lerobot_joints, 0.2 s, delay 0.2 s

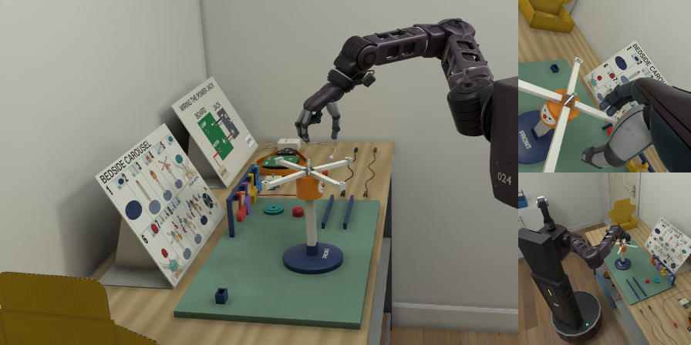R joints 67 131 -60 132 95 -53 26, 269 -429 295, 4 1 -100, 96 -26 4, 51, tips 12 7 104, 20 71 105, 5 71 105, -8 34 56, -18 33 50. Torso joints 628. Base. Camera 1028 799 730, -41 -85 -34, -88 46 -7
{"j1.pos": 67.3, "j2.pos": 131.4, "j3.pos": -59.7, "j4.pos": 132.4, "j5.pos": 94.8, "j6.pos": -52.6, "j7.pos": 25.5, "grip.pos": 64, "thumb_x.pos": 12.2, "thumb_y.pos": 7.4, "thumb_z.pos": 104.2, "index_x.pos": 20.0, "index_y.pos": 71.4, "index_z.pos": 105.0, "middle_x.pos": 5.4, "middle_y.pos": 71.5, "middle_z.pos": 105.1, "ring_x.pos": -8.0, "ring_y.pos": 33.7, "ring_z.pos": 55.6, "little_x.pos": -18.1, "little_y.pos": 32.8, "little_z.pos": 50.1, "t1.pos": 628.1, "forward.pos": 0.0, "left.pos": 0.0, "turn_left.pos": 0.0}

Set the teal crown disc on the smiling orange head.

{"j1.pos": 65.2, "j2.pos": 134.1, "j3.pos": -71.5, "j4.pos": 124.0, "j5.pos": 77.2, "j6.pos": -51.1, "j7.pos": 47.6, "grip.pos": 87, "thumb_x.pos": 12.2, "thumb_y.pos": -2.0, "thumb_z.pos": 104.2, "index_x.pos": 20.0, "index_y.pos": 80.9, "index_z.pos": 105.0, "middle_x.pos": 5.4, "middle_y.pos": 81.0, "middle_z.pos": 105.1, "ring_x.pos": -8.1, "ring_y.pos": 33.7, "ring_z.pos": 55.2, "little_x.pos": -17.8, "little_y.pos": 32.8, "little_z.pos": 49.5, "t1.pos": 627.5, "forward.pos": 0.0, "left.pos": 0.0, "turn_left.pos": 0.0}
